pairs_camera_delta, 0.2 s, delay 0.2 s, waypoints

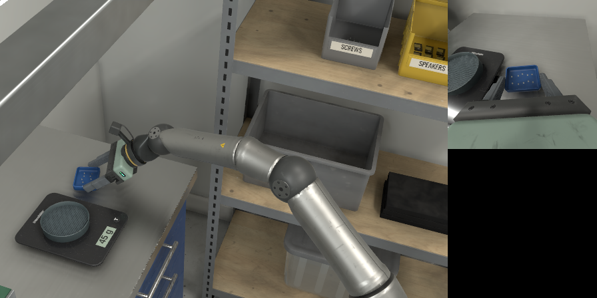R -338 68 1459, -85 41 32, -4 -66 75, 74. Camera 1065, 7 -75 -66

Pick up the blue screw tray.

position x=+4 y=-34 z=-30 rotation rx=+0.3 ry=-0.5 rz=+0.0 grip=-9
